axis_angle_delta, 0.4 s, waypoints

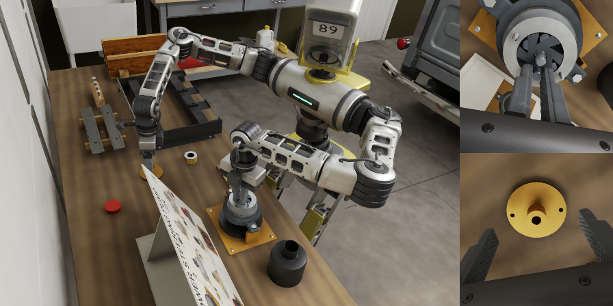R 488 -273 56, 0 0 -100, -56 -83 0, 89. L 417 76 126, 0 0 -100, -22 98 0, 11. Base. Camera 913 547 828, -54 -57 -63, -76 65 6

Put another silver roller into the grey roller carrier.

right position: 0.0 0.0 0.0
left position: 0.0 0.0 -0.4; gripper: 0.8
base: 0.0 0.0 0.0
